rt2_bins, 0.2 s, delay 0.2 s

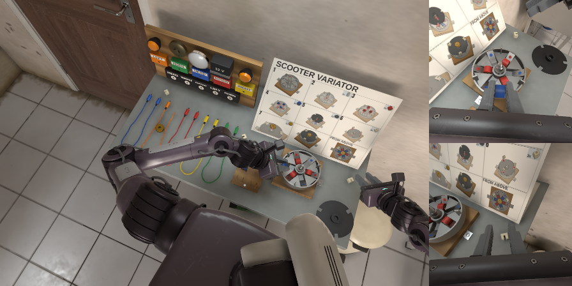R 537 -206 117, 57 49 -66, 65 -76 0, 25. L 446 37 121, 43 -57 -70, -79 -61 1, 17. Base. Camera 28 48 1093, 35 22 -91, 50 -86 -1

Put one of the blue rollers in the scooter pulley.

0 128 128 128 128 128 128 197 144 114 130 128 126 155 227 128 128 128
